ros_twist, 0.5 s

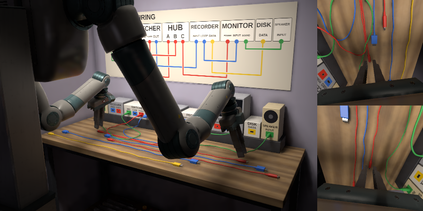R 514 -512 44, 10 -29 -95, 99 -9 13, 20. L 584 232 45, 16 26 -95, -99 10 -13, 20. Base. Camera -599 -724 515, 86 44 -24, 45 -89 -3

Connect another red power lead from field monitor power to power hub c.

right_twist: {linear: {x: 0.008, y: 0.005, z: -0.049}, angular: {x: 0.02, y: 0.23, z: -0.02}}
right_gripper: {position: 0.020}
left_twist: {linear: {x: 0.011, y: -0.010, z: -0.051}, angular: {x: 0.02, y: 0.22, z: 0.00}}
left_gripper: {position: 0.020}
cmd_vel: {linear: {x: 0.000, y: 0.000}, angular: {z: 0.000}}
